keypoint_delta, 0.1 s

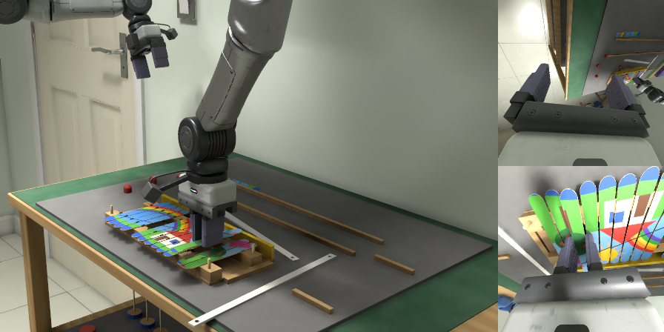R -64 437 1026, 0 100 0, -66 0 75, 17. L -250 256 1705, 26 92 -31, 58 -40 -71, 94. Base. Camera 492, 0 29 96, 100 -1 0

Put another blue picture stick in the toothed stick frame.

R500503500497500503503500497 B500500500
